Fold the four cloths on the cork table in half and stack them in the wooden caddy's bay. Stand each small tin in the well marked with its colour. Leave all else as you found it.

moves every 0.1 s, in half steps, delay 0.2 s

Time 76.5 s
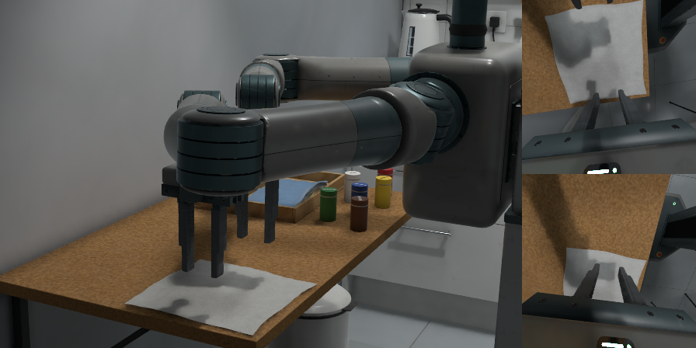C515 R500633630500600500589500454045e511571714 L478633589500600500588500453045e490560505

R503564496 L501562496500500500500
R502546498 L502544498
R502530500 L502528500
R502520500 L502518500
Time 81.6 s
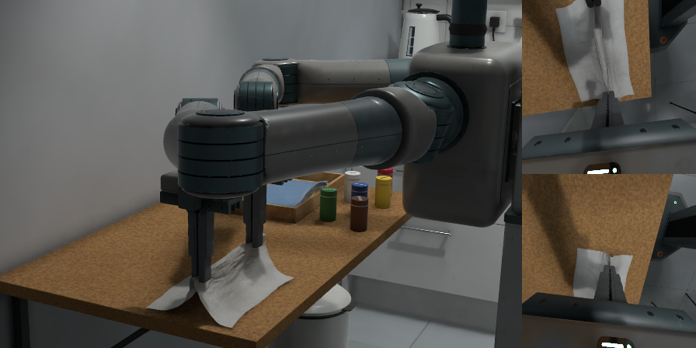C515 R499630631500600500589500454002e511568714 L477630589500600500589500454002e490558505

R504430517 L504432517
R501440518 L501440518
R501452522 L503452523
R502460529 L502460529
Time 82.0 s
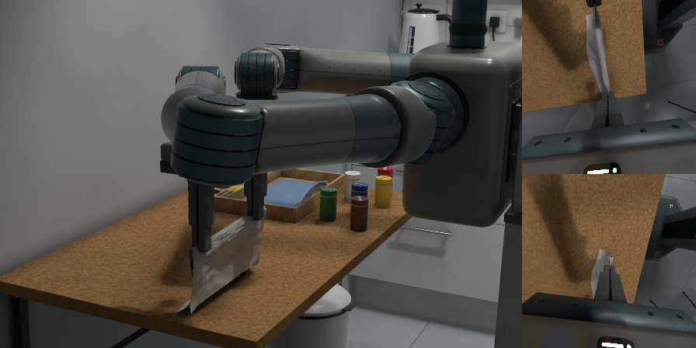C515 R500619633500600500589500454002e511561716 L478619591500600500589500454002e488554508

R502466541 L505466539e471466536
R503468553500500502500 L503468551500500502500
R503470567e520476559 L503468565
R503470577502498502500e523480566 L503470575502498502500
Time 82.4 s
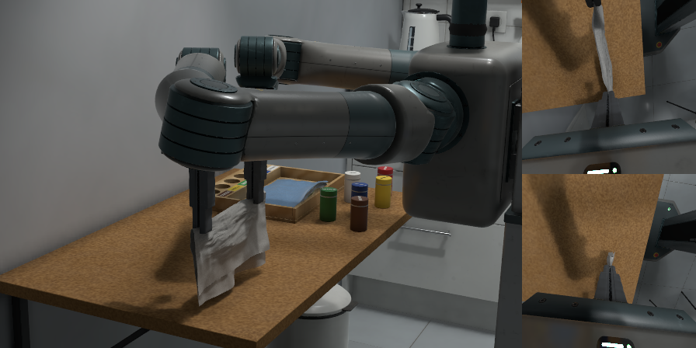C515 R499613638500600500589500454002e513558721 L478613597500600500589500454002e484549513

R502472587e530470575 L504472587502498502500
R503474595502498502500e538458584 L503474595
R503474604502500502500e547452594 L503474604501500504500
R502476611501500504500e553466598 L505476610
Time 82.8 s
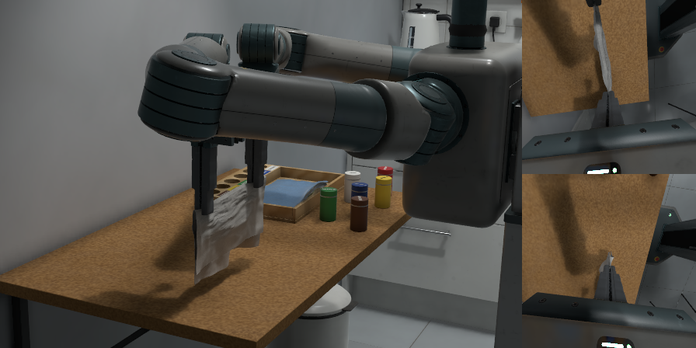C515 R499609651499600501589501454002e517553733 L478609609499600501589501454002e476542525

R504478616 L504478616503500505500
R503480620504498503500 L503480618503498505500
R503482622504498503500 L503482620
R501482623503498505500 L505484622503498505500e466464624
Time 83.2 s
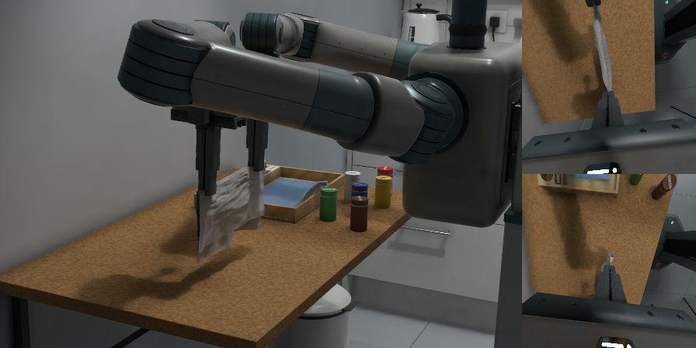C515 R500605669497600501589503455002e526549749 L478606627497600501589503454002e468535543

R503486624503500505500 L505486622e472466625
R503488622503500505500 L505488620503500505500
R503492618 L503490618503500505500
R502494615504498503500 L504494614503498505500
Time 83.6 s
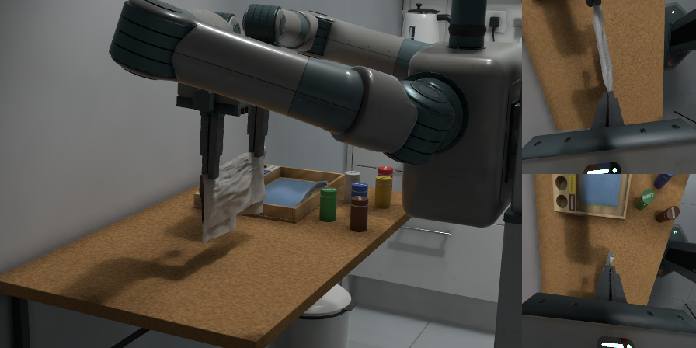C515 R500603686495600502589506455002e534549760 L478604644495600502589505455002e464530557

R502496613503498505500 L502496613
R502498615 L502498613501498504500
R503498622 L503498620e499492619
R502500628502500502500 L504500626501500504500e504496626
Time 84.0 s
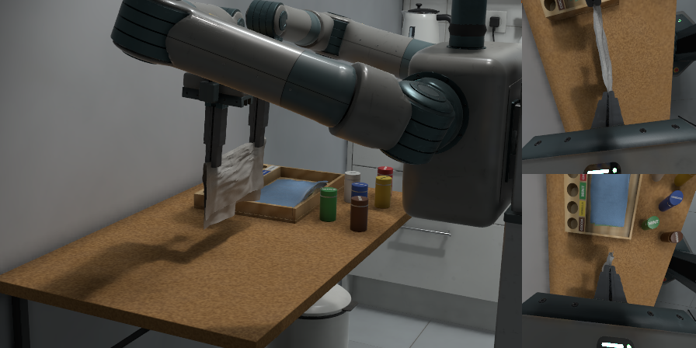C515 R500603704493600503590508456002e545550772 L479603662494600503590507456002e461528576

R501500635502500502500 L503500634e510498629
R500500639503498505500 L501502637503498505500e515504634
R499502645 L500502641e521508634
R499502645 L500502643503498505500e527512635
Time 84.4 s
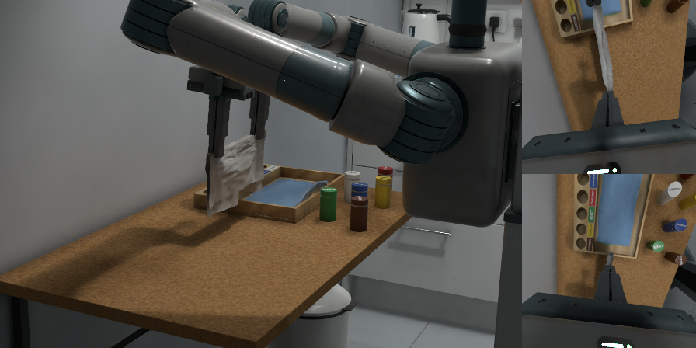C515 R500603727492600504590509457002e562554784 L479603685492600503590509456002e463526601

R499504647504500503500 L501504646e533518634
R499504645504500503500 L502504644e540520633
R500504643503498505500 L500506639503498505500
R501504637 L501504635
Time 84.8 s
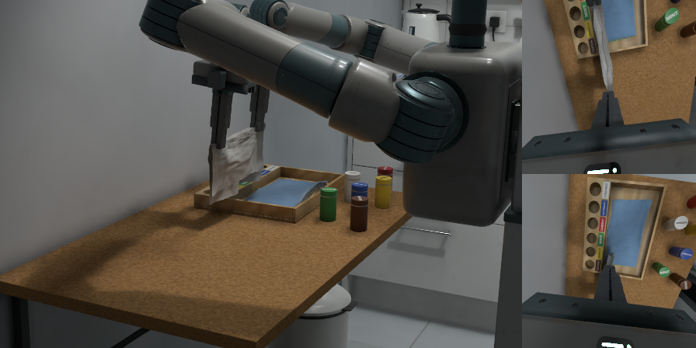C515 R499603747490599504590511457002e573556790 L479604705491599504590510457002e466527617

R501504632 L500506629
R501504623503500505500 L501506623503500505500
R502506615 L500506613503500505500e562528604
R501506603503500505500 L500506601503500507500
